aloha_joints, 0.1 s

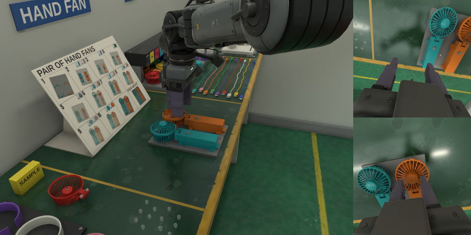R joints -12 14 -43 92 -7 -73 52, 228 -63 90, 0 1 -100, -2 -100 -1, 35. L joints -27 29 -47 120 15 -81 39, 137 120 183, 0 0 -100, -1 -100 0, 60. Torso joints 718. Base. Camera -68 736 524, 29 -81 -50, -94 -33 -2
[-0.477, 0.514, -0.827, 2.100, 0.255, -1.408, 0.679, 0.64, -0.212, 0.241, -0.750, 1.606, -0.121, -1.281, 0.912, 0.37, 0.718, 0.000, 0.000, 0.000]

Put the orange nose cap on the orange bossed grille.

[-0.476, 0.514, -0.828, 2.099, 0.256, -1.408, 0.680, 0.64, -0.260, 0.276, -0.735, 1.702, -0.125, -1.321, 0.913, 0.64, 0.718, 0.000, 0.000, 0.000]
